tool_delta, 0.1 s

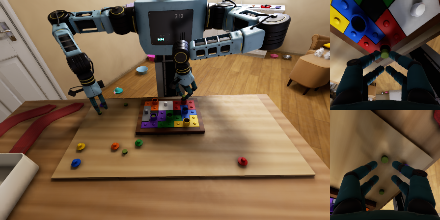R -334 464 554, 4 100 2, -53 0 85, 30, tips 19 -24 131, 19 23 131, -19 23 131, -19 -23 131. L 86 434 596, 16 97 17, -73 0 68, 15, tips 19 15 131, 19 -16 131, -19 -9 129, -19 9 129. Base. Camera 522, -3 67 74, 100 4 0

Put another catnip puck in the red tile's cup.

R499499509500500500501t500500500i500500500m500500500r500500500 L501500504500500500486t500496499i500507498m500500500r500500499 B500500500
